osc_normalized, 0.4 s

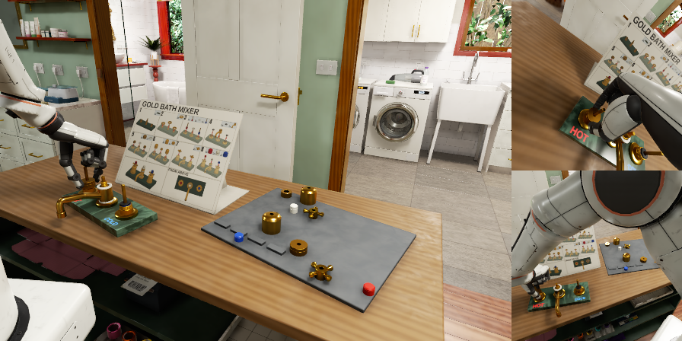R 681 188 72, 0 1 -100, 87 -49 0, 17, tips 16 39 176, 23 91 178, 9 64 89, -14 61 80, -31 59 72. Base. Camera -191 -369 464, 93 6 -36, 8 -100 2

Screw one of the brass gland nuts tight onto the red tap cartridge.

[0.000, -0.001, 0.016, 0.000, 0.000, 0.000, 0.70, -0.073, -0.160, 0.038, -0.014, 0.141, 0.040, 0.000, 0.000, 0.000, 0.000, 0.000, 0.000, 0.000, 0.000, 0.000, 0.000, 0.000, 0.000]
